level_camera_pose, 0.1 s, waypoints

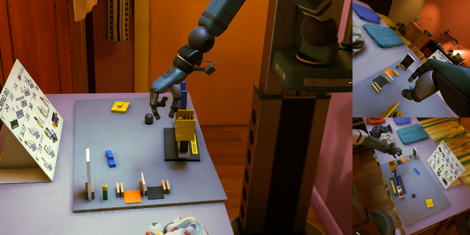R -10 667 1301, 1 99 -10, -93 -2 -36, 13, tips 15 27 124, 15 67 125, 6 43 74. Base. Camera 885, 2 46 89, 100 -4 0
R497667575501599490407498464013t500500500i500500500m500500500 B500500500

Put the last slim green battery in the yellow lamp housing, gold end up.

R489674568498600497412496453014
